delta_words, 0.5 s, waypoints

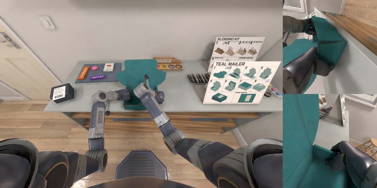R 118 579 420, 1 92 38, 100 0 -3, 6, tips 18 36 123, 21 57 125, 4 58 125, -13 58 121, -27 58 109. L -115 580 434, 1 72 70, -100 0 1, 3, tips 16 -40 123, 23 -58 125, 4 -59 124, -13 -59 121, -27 -59 109. Base. Head 0 52. Camera 607, 0 79 61, 100 0 0

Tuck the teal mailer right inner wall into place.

R left 2 up 3 away 4 tipaway 3 close 6t501504499i500497499m501498499r500498499l500500500 L right 2 down 5 near 2 tipaway 0 close 3t505468483i497517492m500507496r501503499l500500500 B500499500 E500500
